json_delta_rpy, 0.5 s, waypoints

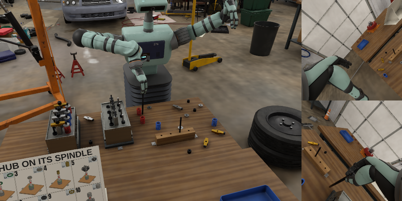R 569 -156 276, 1 0 -100, 100 9 1, 0, tips 13 34 105, 20 46 106, 5 43 105. L 458 317 536, 0 0 -100, -100 0 0, 81, tips 13 10 103, 18 -89 104, 3 -90 105. Base. Camera 1517 -355 834, -82 21 -53, 25 97 -1

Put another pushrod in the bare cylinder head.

{"right": {"position": {"x": -94.6, "y": -149.7, "z": 59.4}, "rotation": {"roll": 0.0, "pitch": 0.5, "yaw": -12.5}, "thumb": {"thumb_x": 0.2, "thumb_y": 5.2, "thumb_z": -2.4}, "index": {"index_x": -1.1, "index_y": -4.1, "index_z": -1.4}, "middle": {"middle_x": -0.1, "middle_y": -1.9, "middle_z": -0.9}}, "left": {"position": {"x": 0.0, "y": -0.6, "z": 0.2}, "rotation": {"roll": 0.1, "pitch": 0.0, "yaw": 0.0}}}
